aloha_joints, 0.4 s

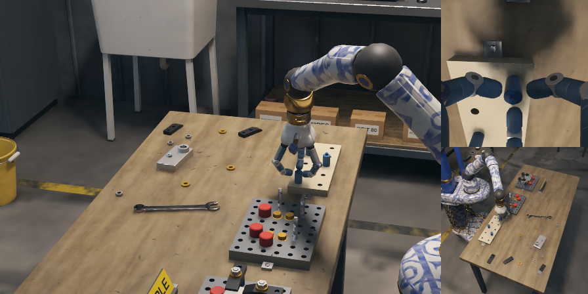R joints 14 41 -45 92 31 60 -24, 414 -351 46, -1 0 -100, 72 -69 -1, 29, tips 0 -23 133, 19 11 132, -19 11 132. Torso joints 452. Base. Camera 597 1323 944, 1 -90 -44, -100 0 -2
[0.241, 0.714, -0.783, 1.610, 0.547, 1.056, -0.415, 0.21, 0.000, -0.023, 0.133, 0.019, 0.011, 0.132, -0.019, 0.011, 0.132, 0.452, 0.000, 0.000, 0.000]

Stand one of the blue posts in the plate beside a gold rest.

[0.248, 0.728, -0.770, 1.622, 0.558, 1.030, -0.422, 0.21, 0.000, -0.023, 0.133, 0.020, 0.011, 0.133, -0.020, 0.012, 0.133, 0.452, 0.000, 0.000, 0.000]
